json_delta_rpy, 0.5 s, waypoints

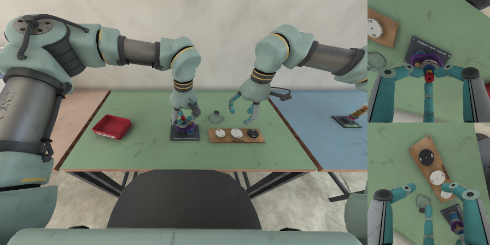R 458 -235 110, 0 0 -100, -50 86 0, 61, tips 0 -39 146, 33 19 147, -33 19 147. L 446 3 88, 0 0 -100, -83 56 0, 25, tips 0 20 133, 17 -10 133, -17 -10 132. Base. Head 0 48. Camera 105 -1 454, 66 1 -75, 1 -100 0

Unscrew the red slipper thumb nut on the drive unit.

{"right": {"position": {"x": 0.4, "y": 0.2, "z": -0.1}, "thumb": {"thumb_x": 0.0, "thumb_y": -0.9, "thumb_z": 0.6}, "index": {"index_x": 0.4, "index_y": 0.1, "index_z": 0.1}, "middle": {"middle_x": -0.6, "middle_y": 0.4, "middle_z": -0.1}}, "left": {"position": {"x": 0.1, "y": 1.1, "z": 0.4}, "rotation": {"roll": 0.0, "pitch": 0.1, "yaw": -5.3}, "grip": 0.14, "thumb": {"thumb_x": 0.0, "thumb_y": -4.0, "thumb_z": 0.0}, "index": {"index_x": -3.0, "index_y": 2.0, "index_z": 0.0}, "middle": {"middle_x": 3.0, "middle_y": 2.0, "middle_z": 0.0}}, "base": {"forward": 0.4, "left": -0.1, "turn_left": 0.0}, "head": {"pan": 0.2, "tilt": -0.2}}
